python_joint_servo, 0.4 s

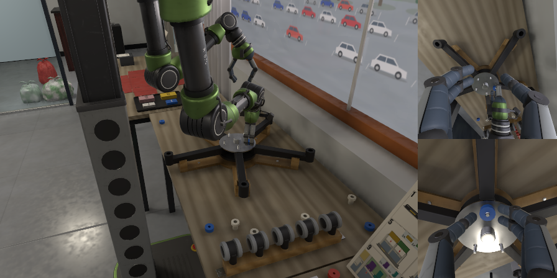R joints -43 4 84 13 -50 162, 407 116 100, -3 0 -100, -55 -84 1, 36, tips 0 -27 145, 12 26 146, -12 26 146. L joints 21 -4 125 30 -92 138, 448 300 292, 0 0 -100, 86 -51 0, 47, tips 0 32 146, 12 -31 146, -12 -32 146. Torso joints 727. Base. Camera -81 -875 740, 26 83 -50, 95 -32 -3
right.servo_j([-0.756, 0.066, 1.459, 0.219, -0.868, 2.827])
right.gripper.move(0.036)
right.move_thumb(0.000, -0.027, 0.145)
right.move_index(0.012, 0.026, 0.146)
right.move_middle(-0.012, 0.026, 0.146)
left.servo_j([0.359, -0.068, 2.178, 0.524, -1.613, 2.408])
left.gripper.move(0.047)
left.move_thumb(0.000, 0.032, 0.146)
left.move_index(0.012, -0.031, 0.146)
left.move_middle(-0.012, -0.032, 0.146)
torso.move(0.727)
base.move(0.000, 0.000, 0.000)

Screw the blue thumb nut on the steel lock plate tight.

right.servo_j([-0.668, 0.141, 1.377, 0.630, -1.198, 1.991])
